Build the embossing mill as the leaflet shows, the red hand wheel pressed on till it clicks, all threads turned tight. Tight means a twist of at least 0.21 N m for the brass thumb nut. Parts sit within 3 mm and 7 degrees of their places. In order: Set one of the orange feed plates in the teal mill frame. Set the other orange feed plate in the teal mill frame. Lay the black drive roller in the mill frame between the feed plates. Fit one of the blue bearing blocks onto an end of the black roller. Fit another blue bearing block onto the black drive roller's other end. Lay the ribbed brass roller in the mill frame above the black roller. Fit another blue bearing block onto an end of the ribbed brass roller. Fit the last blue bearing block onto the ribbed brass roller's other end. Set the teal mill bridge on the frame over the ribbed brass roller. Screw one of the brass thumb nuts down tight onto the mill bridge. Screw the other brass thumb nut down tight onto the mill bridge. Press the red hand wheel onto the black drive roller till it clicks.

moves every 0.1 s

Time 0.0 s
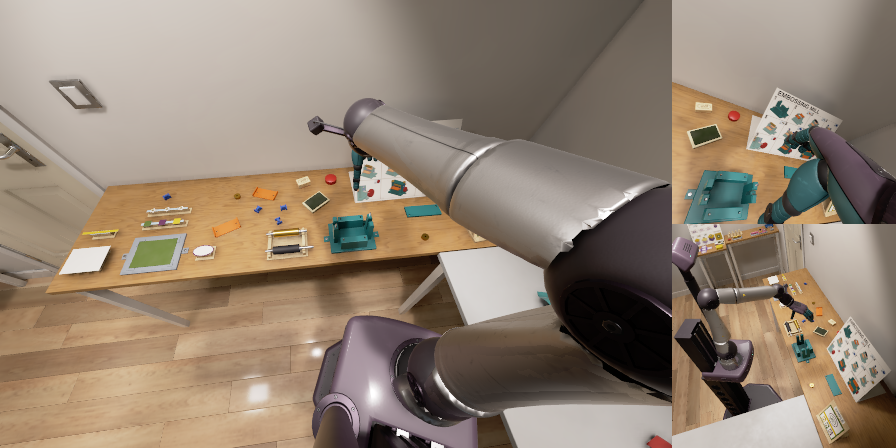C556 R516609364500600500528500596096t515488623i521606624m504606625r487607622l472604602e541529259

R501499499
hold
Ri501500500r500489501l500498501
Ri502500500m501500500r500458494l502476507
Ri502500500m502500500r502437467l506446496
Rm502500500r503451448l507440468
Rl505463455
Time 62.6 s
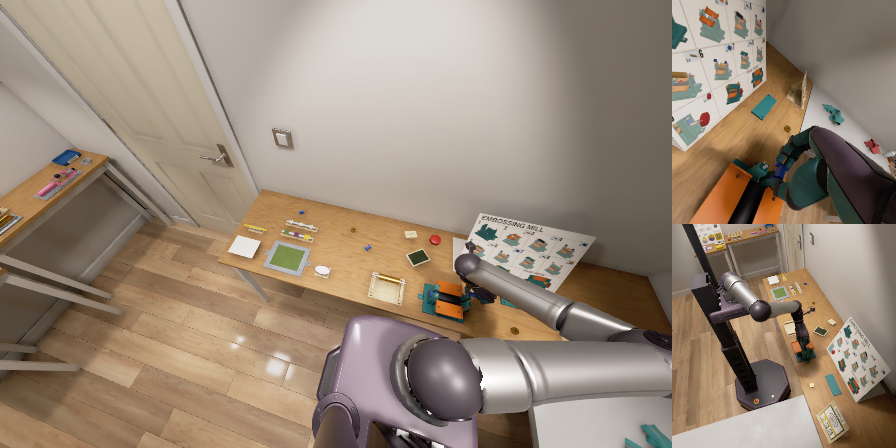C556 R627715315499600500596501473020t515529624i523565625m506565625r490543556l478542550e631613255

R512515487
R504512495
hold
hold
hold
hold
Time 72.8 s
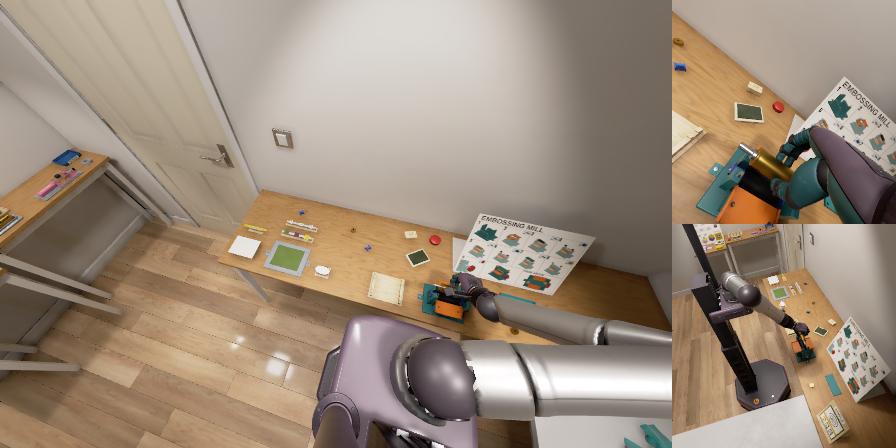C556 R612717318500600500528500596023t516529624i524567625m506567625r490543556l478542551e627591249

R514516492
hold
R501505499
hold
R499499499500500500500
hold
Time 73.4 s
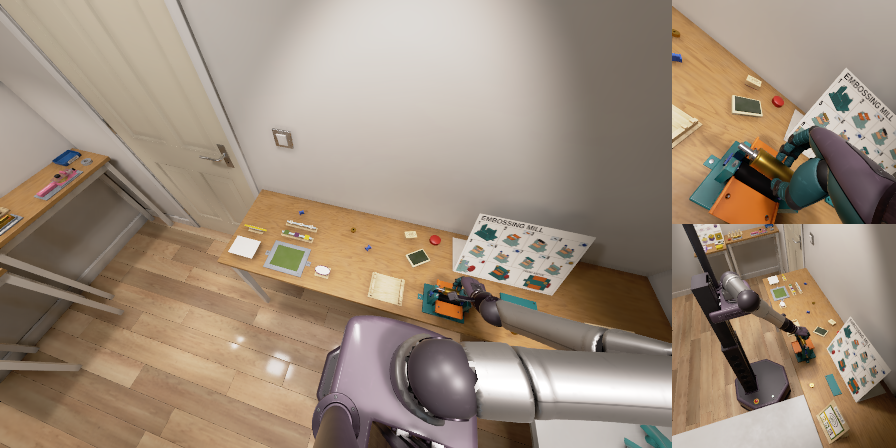C556 R615721317499600500528500596023t515529624i524567625m506567625r490543556l478542551e628595246

hold
R498501500500499500500
R498505500500498499500
R498512500
R498517500499498499500
R499521500
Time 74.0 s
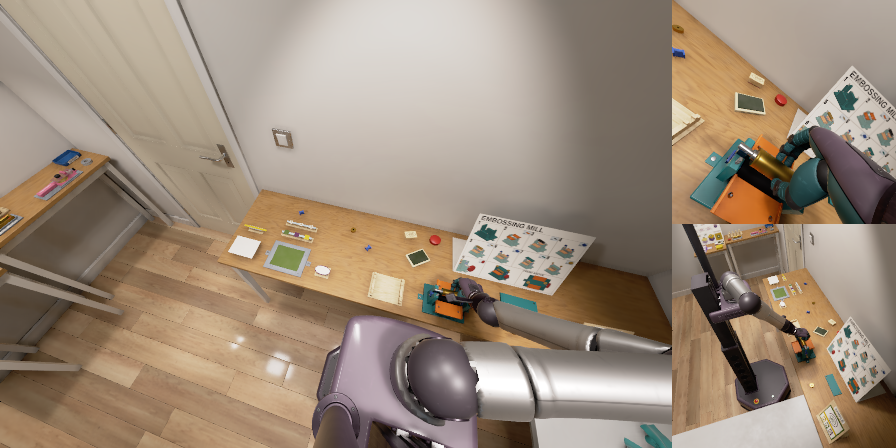C556 R615726317500600500526500597023t515529624i524567625m506567625r490543556l478542551e629598246

R498522499
R499521499e503527497
R499519499e503523495
R499513500e502516496
Re501508498
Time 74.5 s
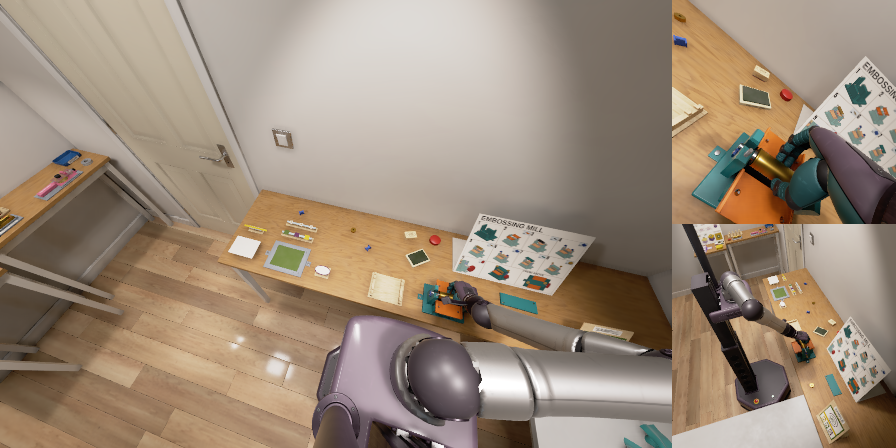C556 R614734317500600499526501597023t516529624i524566625m506566625r490543556l478542551e631608246

hold
R499500499
hold
hold
R499498500
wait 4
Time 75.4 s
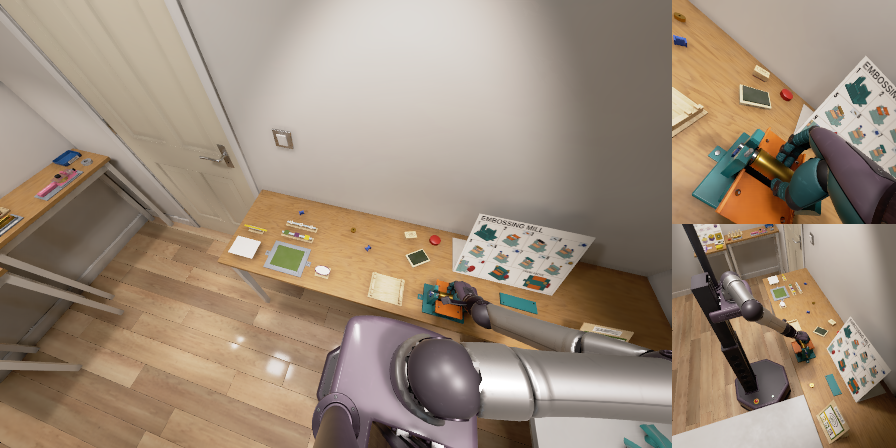C556 R614734317500600499526501597023t516529624i524566625m506566625r490543556l478542551e631608246

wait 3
R499500499t501521493i498490497m500491496
Rt500506498i499497499m500497499
R500501499t500499500i500501500m500501500
Rt500497500i501503500m500503500
Rt500494500i501505500m500505500
Rt500494500i500506500m500506500r500500503l500499501
Ri500503500m500503500r500499504l501498505
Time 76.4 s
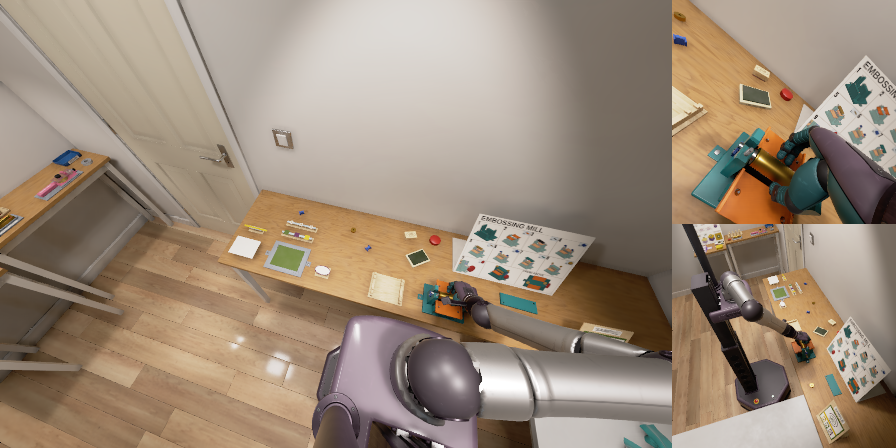C556 R615734317500600499526501597033t515523624i524571625m506571625r490543556l478542551e631609246

Rt500499500i499500500r500498507l501499504
Rr500499504l501499506
Rr500500503
Rr500500502l500499504
Rl500500502
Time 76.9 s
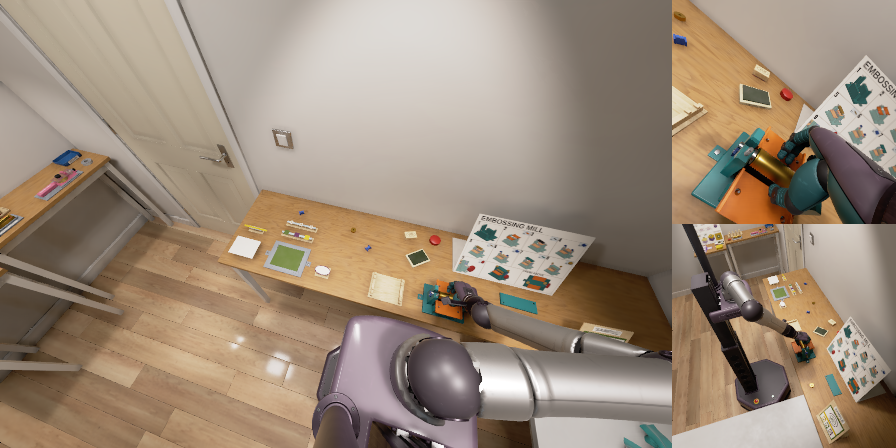C556 R615734317500600499526501597037t515521624i523572625m506573625r490542563l479539558e631609246

R499498500r500500501
R499491500r500499501
R499481500
R499467500r500499501
R496457502500501500500
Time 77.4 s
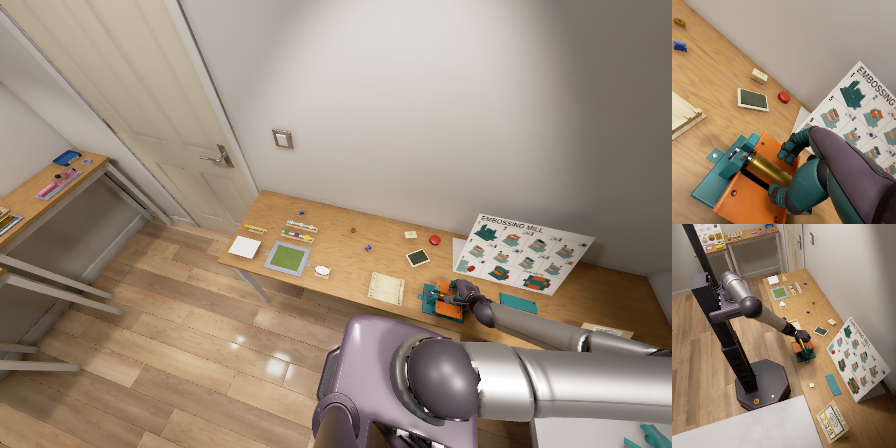C556 R615728317500600499526501597037t515521624i523572625m506573625r490540566l478539559e630604246

R484457512500503500500
R470464524500506500500e492467536
R457481536500509500500e494487555
R450496543500511500500
R446508545500512500500
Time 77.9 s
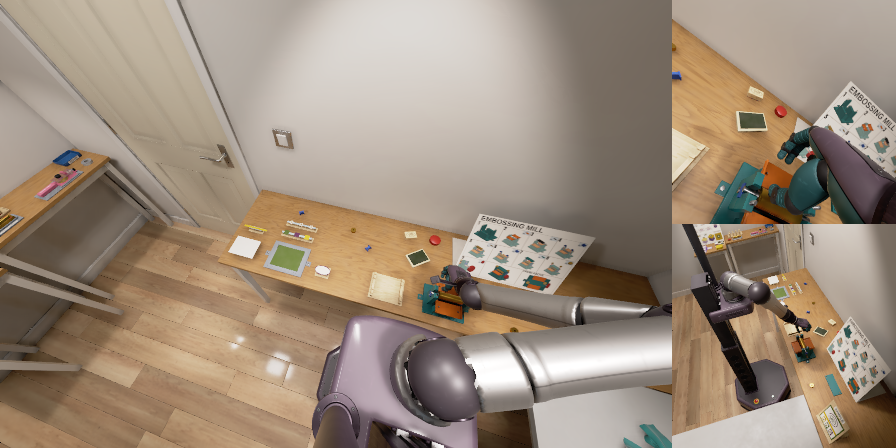C556 R604718326500600500534500594037t515521624i523572625m506573625r490540566l478539559e628593260

R444514546500513500500
R444516545500513500500e485537572
R444517545500514500500e480542569
R444517545500515500500e474543567
R444517545500515499500e468542566
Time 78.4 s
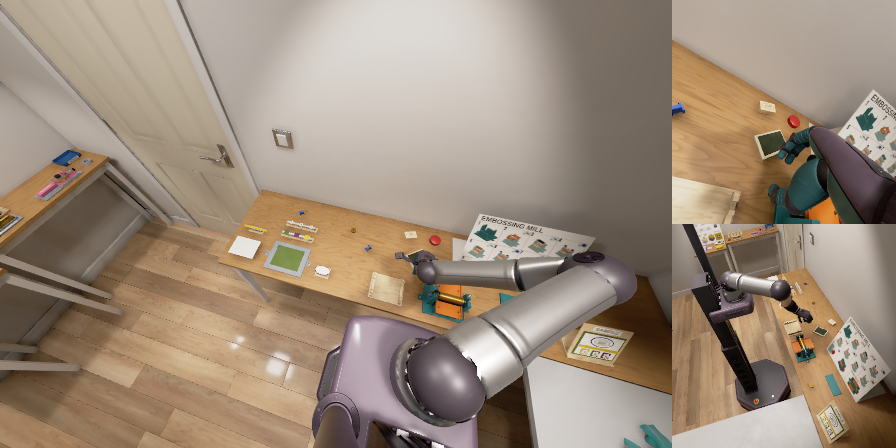C556 R581725346499600500552501585037t515521624i523572625m506573625r490540566l478539559e622607288

R444517546500515499500
R444516546500515499500e458542558
R444516545500515500500e454542553
R444517545500514500500e451541548
R444517545500514500500
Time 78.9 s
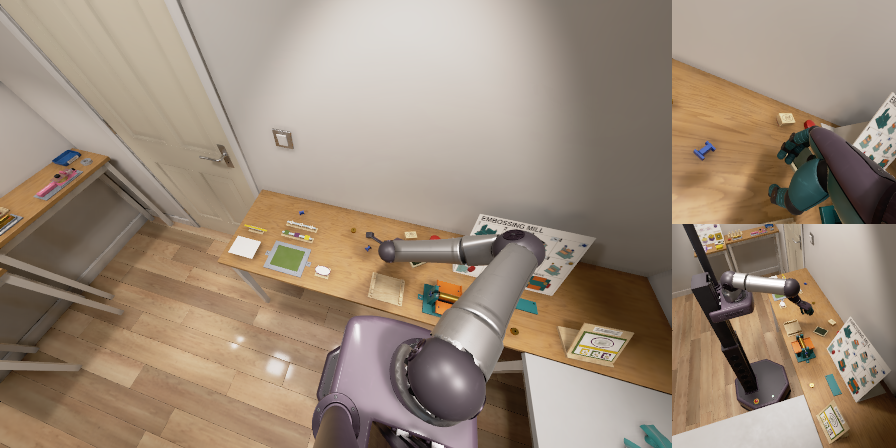C556 R561731363500600499567501574037t515521624i523572625m506573625r490540566l478539559e606623311

R445518545501513500500
R448520543501512500500
R454522538501510500500e446533527
R465523528500507500500
R478520518500505500500
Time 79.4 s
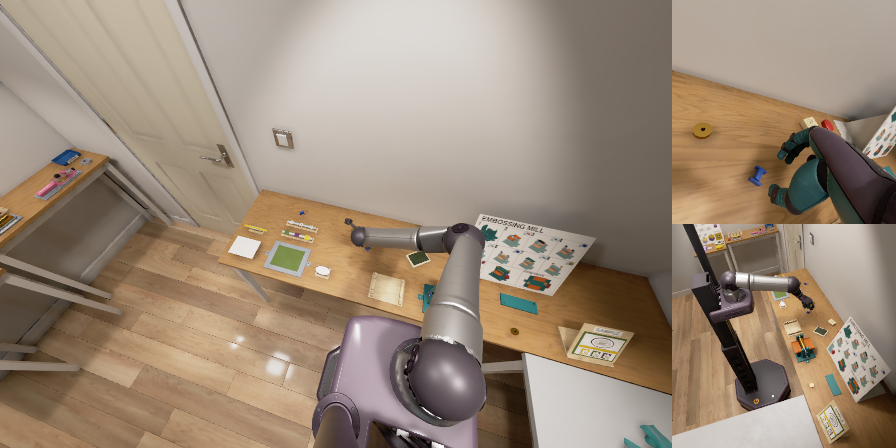C556 R541740380500600499578501562037t515521624i523572625m506573625r490540566l478539559e585636324

R489514509
hold
R499502500
hold
hold
R501508498
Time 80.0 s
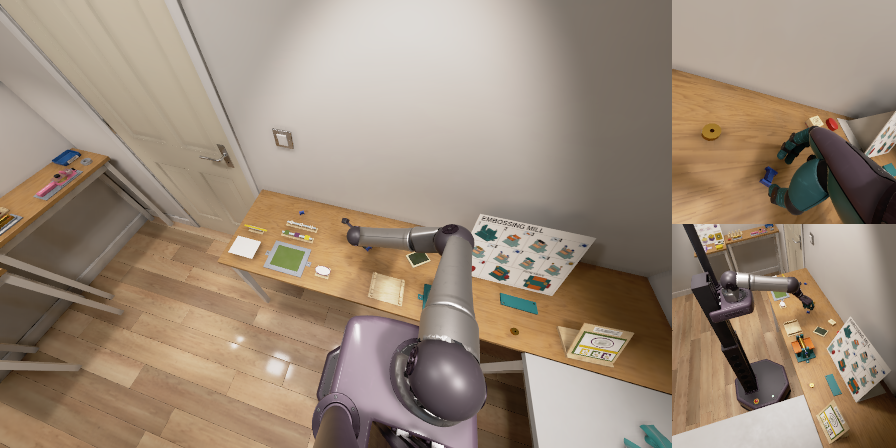C556 R539743382500600499579500561037t515521624i523572625m506573625r490540566l478539559e580639326

R501516498501499500500
R501522498
R500522499t500505500i500496500m500495500
R500517499t500511500i500490500m500489500
R500511499t500505500i501495500m500495500
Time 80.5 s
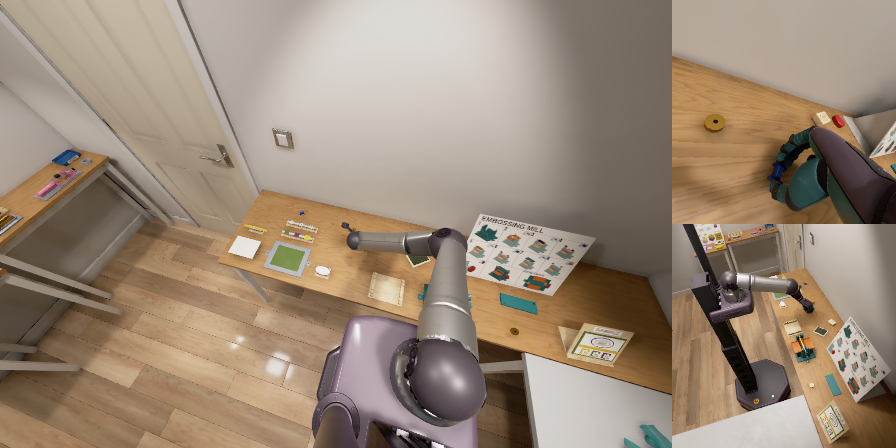C556 R539751382500600500579500562023t515528624i523566625m506566625r490540566l478539559e577644325

Rt500505499i500499500
Rt501510497i499497499m500497498r500500497l501500497
Rt501516495i499493498m500492497
Rt501514496i499492498r500500497
Rr500500497l501501498
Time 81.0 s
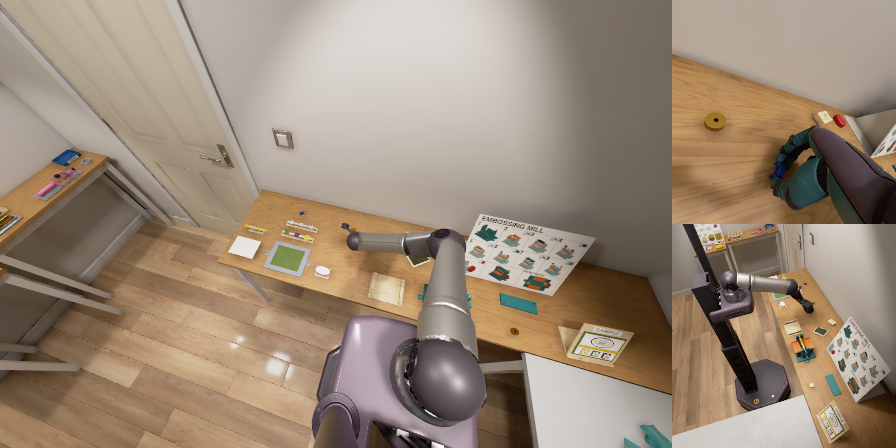C556 R539752382500600500579500562020t515530623i523566625m507565624r490540562l479539557e577644325

Ri499492498l501501498
Rr500500497l500500498
Rr500501497l500500498
R501496499
R501488498t501514496r500501498l500501498
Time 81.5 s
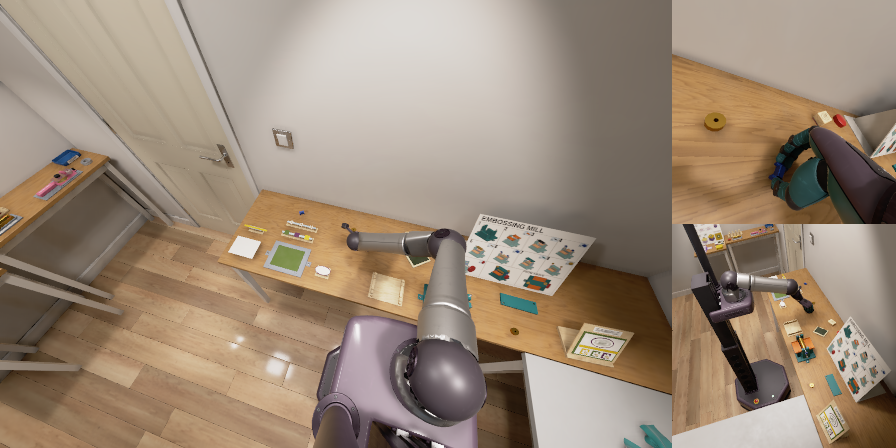C556 R539751382500600500579500562021t515530624i523565625m507565625r490541558l479540553e577644325

R502476498500499500500e512487499
R503462496500495500500
R511455489500487500500r500501498l500501499
R522454478500477500500
R533461467500469500500e559450474
